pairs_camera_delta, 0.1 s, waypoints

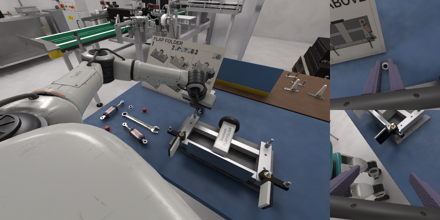R 385 270 197, -52 28 81, 86 15 49, 128. L 178 -1 683, 30 37 88, 80 40 -44, 16. Base. Camera 479, 0 -74 -67

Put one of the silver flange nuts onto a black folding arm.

R: position x=-1 y=-1 z=+0 rotation rx=+0.1 ry=-0.2 rz=-0.1 | L: position x=+0 y=-3 z=-3 rotation rx=+0.0 ry=+0.0 rz=-0.1 grip=-16 | base forward=+1 left=+0 turn_left=+0.0
